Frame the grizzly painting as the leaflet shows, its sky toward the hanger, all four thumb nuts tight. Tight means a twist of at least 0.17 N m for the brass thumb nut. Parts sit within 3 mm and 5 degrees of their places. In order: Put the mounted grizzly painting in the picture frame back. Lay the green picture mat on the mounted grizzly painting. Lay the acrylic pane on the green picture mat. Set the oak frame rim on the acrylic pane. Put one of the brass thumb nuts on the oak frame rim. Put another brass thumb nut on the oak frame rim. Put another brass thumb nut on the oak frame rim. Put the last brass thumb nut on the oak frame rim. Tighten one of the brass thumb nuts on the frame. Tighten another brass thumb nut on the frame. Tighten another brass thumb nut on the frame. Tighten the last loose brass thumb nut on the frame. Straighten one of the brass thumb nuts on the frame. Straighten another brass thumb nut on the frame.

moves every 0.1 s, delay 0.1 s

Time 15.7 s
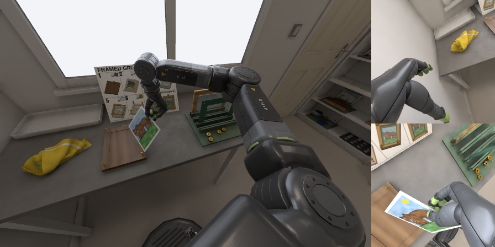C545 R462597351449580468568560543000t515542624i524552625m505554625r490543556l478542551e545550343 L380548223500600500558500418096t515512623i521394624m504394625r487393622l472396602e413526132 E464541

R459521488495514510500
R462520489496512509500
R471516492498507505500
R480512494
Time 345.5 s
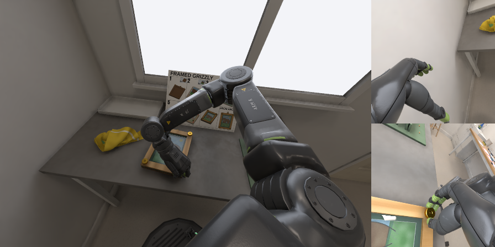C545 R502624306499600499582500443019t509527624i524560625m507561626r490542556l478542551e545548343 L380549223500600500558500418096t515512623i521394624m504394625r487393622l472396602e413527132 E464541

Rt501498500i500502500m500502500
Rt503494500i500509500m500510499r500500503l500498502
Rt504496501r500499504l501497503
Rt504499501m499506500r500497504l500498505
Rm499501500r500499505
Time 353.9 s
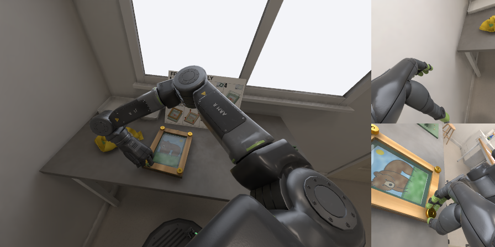C545 R465624316501600500590500457017t507528624i525557625m505561626r490543556l478542551e509546335 L380549223500600500558500418096t515512623i521394624m504394625r487393622l472396602e413527132 E464541

Rt501499500i500502500m500502500
Rt501498500i500502500m500503500
Rt504493500i500512499m500508499r500500503l500499503
Rt505495500i500513499r500499504
Rt505498501i499509500m501504500r500498507l501498506
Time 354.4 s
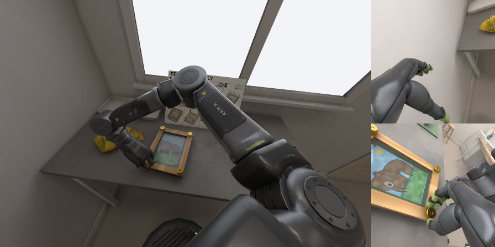C545 R465624316501600500590500457028t510523624i525565625m505567625r490543557l478541552e509546335 L380549223500600500558500418096t515512623i521394624m504394625r487393622l472396602e413527132 E464541

Rt503501501i498502501l501499503
R501493500t502502500r500501503e499493499
R501482500r500500502l500500502
R500471499t501499500i500502500m500502500r500500502
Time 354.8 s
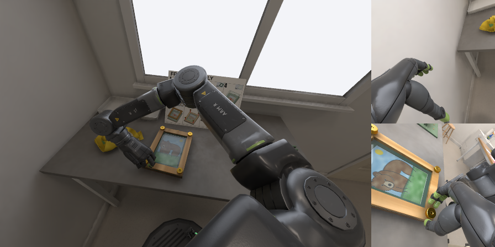C545 R466622316501600500590500457032t514523624i524570626m506570626r490541563l479540556e510544334 L380549223500600500558500418096t515512623i521394624m504394625r487393622l472396602e413527132 E464540

R498465496i500502500r500499503
R496460491t501494501i500505500m500506500r500499501l500500502
R494455485t500494500i500505500m500506500r500499501
R492453483
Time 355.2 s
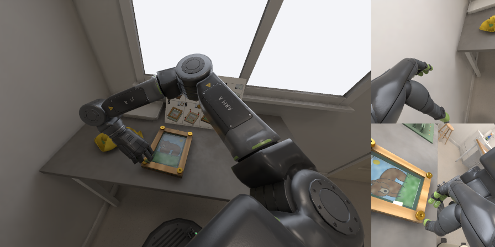C545 R464608313500600500590500457039t515520625i524574626m506574626r490540566l478539559e510535333 L380549223500600500558500418096t515512623i521394624m504394625r487393622l472396602e413527132 E464541

R492457484t500495500i500505500m500505500
R494465487i500503500m500503500l501500500
R496473491t500495500i500505500m500504500e498483492
R498484495i500503500
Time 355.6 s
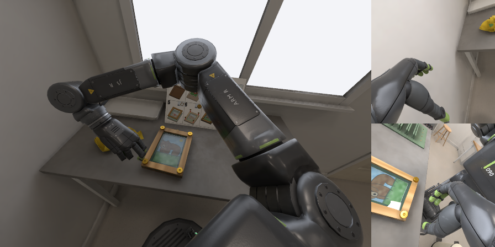C545 R461592307500600500590500457050t515514625i524579626m506579626r490540566l479539559e509527330 L380549223500600500558500418096t515512623i521394624m504394625r487393622l472396602e413527132 E464540

R500493498
hold
hold
hold
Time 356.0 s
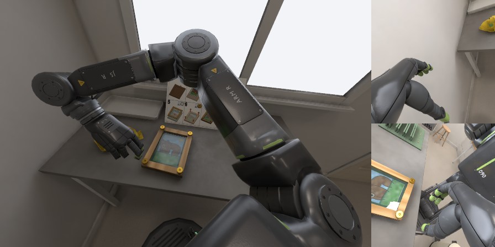C545 R461588306501600500590500457055t514512624i524582626m506581626r490540566l479539559e509526329 L380548223500600500558500418096t515512623i521394624m504394625r487393622l472396602e413527132 E464541

hold
hold
hold
hold
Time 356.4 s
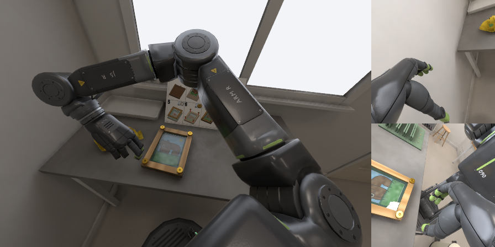C545 R461588306501600500590500457055t514512624i524582626m506582626r490540566l479539559e509526329 L380548223500600500558500418096t515512623i521394624m504394625r487393622l472396602e413527132 E464541

hold
hold
hold
hold
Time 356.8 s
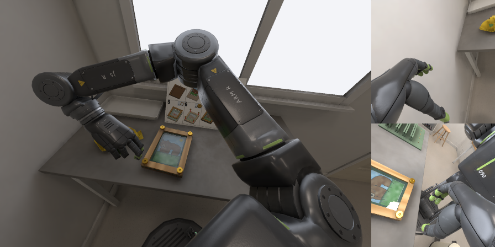C545 R461588306501600500590500457055t514512624i524582626m506582626r490540566l479539559e509526329 L380548223500600500558500418096t515512623i521394624m504394625r487393622l472396602e413527132 E464541

done
